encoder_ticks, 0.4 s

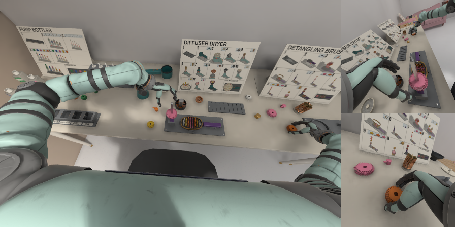R joints 8 38 47 55 75 -67 1, 365 -671 16, 26 32 -91, 78 -62 0, 56, tips 13 5 105, 18 72 105, 4 75 105. L joints 57 51 -62 109 103 -56 24, 395 40 174, -33 -21 -92, -52 85 -1, 66, tips 12 0 104, 18 -79 105, 4 -78 105. Torso joints 301. Base. Camera 95 3 630, 46 4 -89, 7 -100 -1
2134,2478,2580,2673,2898,1285,2055,56,13,5,105,18,72,105,4,75,105,2698,2631,1346,3293,3218,1406,2318,66,12,0,104,18,-79,105,4,-78,105,301,0,0,2048

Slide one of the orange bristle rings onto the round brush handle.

2135,2479,2579,2669,2899,1283,2055,45,13,7,105,19,67,105,3,68,105,2699,2631,1346,3292,3218,1406,2318,67,12,1,104,18,-79,105,4,-79,105,300,0,0,2048
